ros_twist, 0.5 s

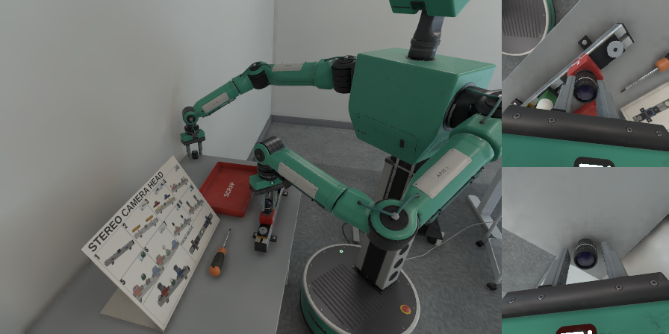R 556 -717 26, 0 0 -100, 100 -1 0, 47. L 533 -94 128, 0 0 -100, 100 -10 0, 30. Base. Camera 950 507 744, -43 -73 -54, -86 51 -1

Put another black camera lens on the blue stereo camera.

right_twist: {linear: {x: 0.001, y: -0.001, z: 0.011}, angular: {x: 0.00, y: 0.00, z: 0.00}}
right_gripper: {position: 0.000}
left_twist: {linear: {x: 0.000, y: 0.000, z: 0.000}, angular: {x: 0.00, y: 0.00, z: -0.20}}
left_gripper: {position: 0.020}
cmd_vel: {linear: {x: 0.000, y: 0.000}, angular: {z: 0.000}}
